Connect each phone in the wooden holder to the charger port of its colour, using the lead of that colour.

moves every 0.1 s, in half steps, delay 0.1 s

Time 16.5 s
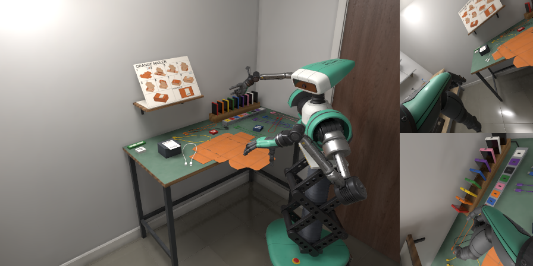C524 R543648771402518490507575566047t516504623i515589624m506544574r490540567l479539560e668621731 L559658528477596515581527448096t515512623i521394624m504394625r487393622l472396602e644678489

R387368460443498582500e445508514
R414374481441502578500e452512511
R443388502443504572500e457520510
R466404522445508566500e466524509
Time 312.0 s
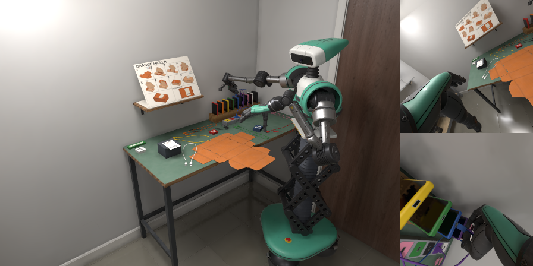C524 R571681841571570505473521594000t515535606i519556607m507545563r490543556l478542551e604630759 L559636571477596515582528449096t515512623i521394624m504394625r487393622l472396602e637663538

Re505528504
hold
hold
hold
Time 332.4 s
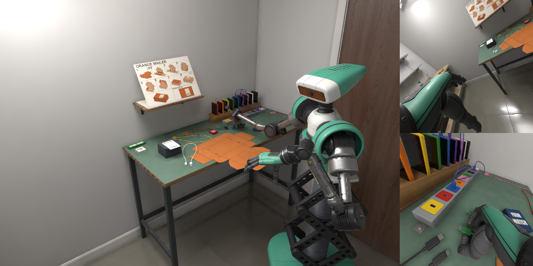C524 R560727766473592530574500567015t517525606i517568607m506543574r490540566l479539560e610689669 L555657493477596515581527449096t515512623i521394624m504394625r487393622l472396602e630686460

hold
R500502500
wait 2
R500504500t500501500i500499500
R500506500t500503499i501497499m500500498r500500499l500500499
Rt500504499m500500497r500500497l501500497
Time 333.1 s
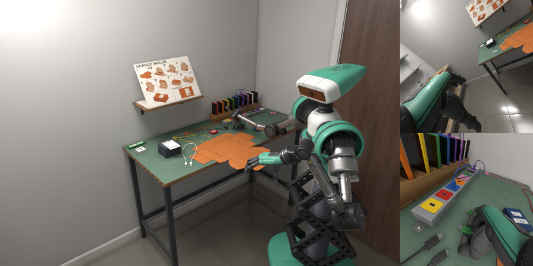C524 R560728765473592530574500567015t518526606i517568607m506543574r490540566l479539560e610689669 L555657493477596515581527449096t515512623i521394624m504394625r487393622l472396602e630686460

R499506502501500498500t500505499i501496499m500500497
Rt500505499i500497499m500500497r500500497
Rt500505499i500496499m500500497r500500497l500500498
Rt500505499i500496499m500500497l500500498
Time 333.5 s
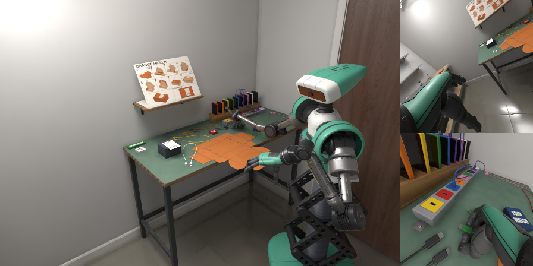C524 R559728765473591530574500567008t518530605i518563606m506543570r490540562l479539557e609689669 L555657493477596515581527449096t515512623i521394624m504394625r487393622l472396602e630686460

Rt500505499i501496499m500500497r500500497l500500498
Rt500505499i501496499m500500497r500500497l501501498
Rt500505500m500500497l501501498
R500500500i500496499m500500497r500501497l500501498
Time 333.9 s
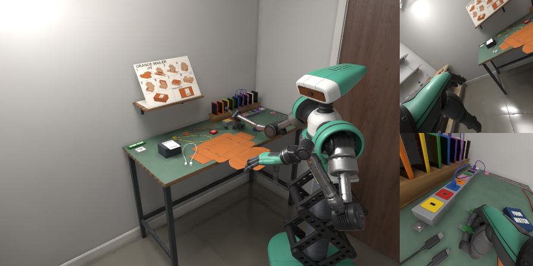C524 R559728765473591530574499567004t518533604i519561606m506543566r490540559l479540554e609689669 L555657493477596515581527449096t515512623i521394624m504394625r487393622l472396602e630686460

Rt500505499i500495499l500500498
Rt500505498m500501498l500501498
Rt500506498i501494498r499501499
Rm500501499l500501499
Rr499502499
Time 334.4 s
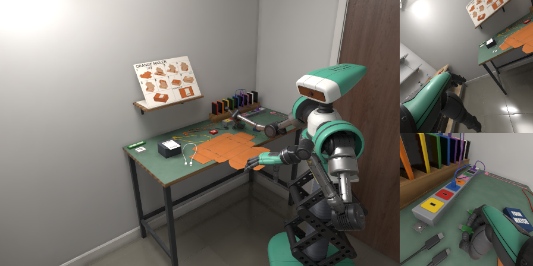C524 R559728765474591530574499567004t518534605i518561607m506545563r490543556l478542551e609689669 L555657493477596515581527449096t515512623i521394624m504394625r487393622l472396602e630686460

R500504500
R500506500
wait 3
R502492501t500507497i501493497
R502478501t500508497i501492497
R503458500t500507497
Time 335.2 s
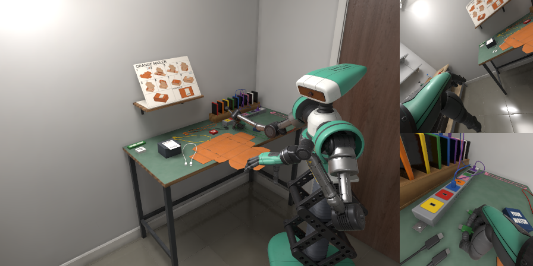C524 R560726765474592530574499567004t518534606i518561607m506545563r490543556l478542551e609689669 L555657493477596515581527449096t515512623i521394624m504394625r487393622l472396602e630686460

R506442495t500504498i501495498m500501499
R514428488500498497500t501503499i501496498m500501500
R523422482500494493500
R535430484500486480500m500500501
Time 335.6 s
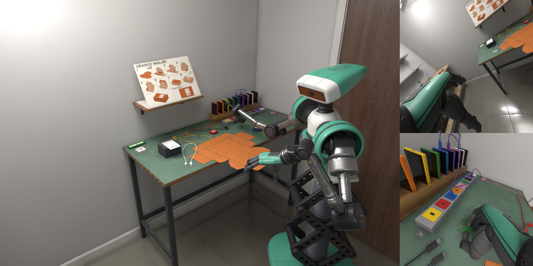C524 R562712763475592530573498568004t518534606i518561607m506545563r490543556l478542551e610690668 L555657493477596515581527449096t515512623i521394624m504394625r487393622l472396602e630686460

R544446491500478467500t500505498i501495498
R550458500500470457500t500506497i501494497
R552468501499466454500t500505498i501495498m500500499
R550474500499466452500t500504499i500496498
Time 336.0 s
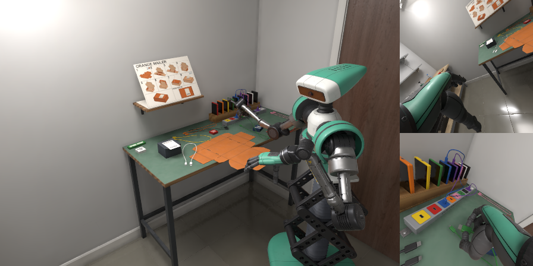C524 R573703762496596527555480581004t518534606i518561607m506545563r490543556l478542551e617692671 L555657493477596515581527449096t515512623i521394624m504394625r487393622l472396602e630686460

R546476499498466449500
R541476498497466450500m500500501
R536476495497466450500r500500501
R533478492496466449500e550500520
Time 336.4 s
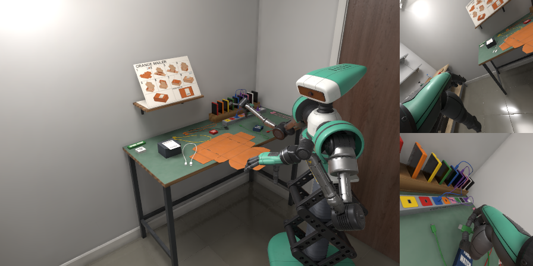C524 R583698761524593528523466591004t518534606i518561607m506545563r490543556l478542551e627694675 L555657493477596515581527449096t515512623i521394624m504394625r487393622l472396602e630686460

R533480492496468449500e552498521
R532482491496468449500e550496517
R528482489496468449500e549496514
R524482488494468448500
